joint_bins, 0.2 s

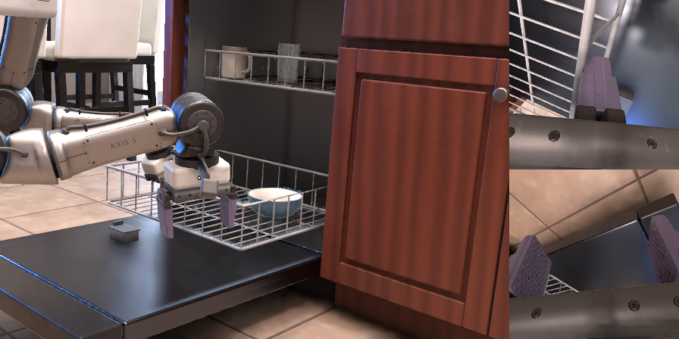R joints 11 13 -20 100 22 -101 83, 444 -174 405, 3 11 -99, -86 -51 -8, 94. L joints -22 1 15 110 -5 -69 131, 290 368 316, 28 25 -93, -55 -75 -37, 0. Torso joints 16. Base. Camera 610 -1177 713, -8 98 -21, 99 9 6

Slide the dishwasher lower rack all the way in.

128 128 128 129 128 128 128 255 142 142 132 112 136 131 127 0 128 128 128 128
